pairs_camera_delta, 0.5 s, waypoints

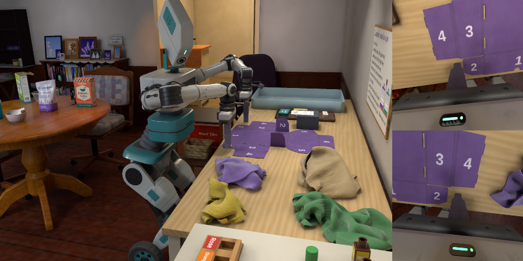R 143 68 1647, 4 95 31, -32 31 -90, 0. L 276 -59 2022, 4 95 31, -31 30 -90, 0. Base. Camera 609, -3 -95 -31

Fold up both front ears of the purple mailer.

R: position x=-1 y=+17 z=+6 rotation rx=+0.2 ry=-0.2 rz=+0.3 grip=+1 | L: position x=-1 y=+16 z=+7 rotation rx=+0.3 ry=-0.1 rz=+0.3 grip=+1 | base forward=+0 left=+0 turn_left=+0.0
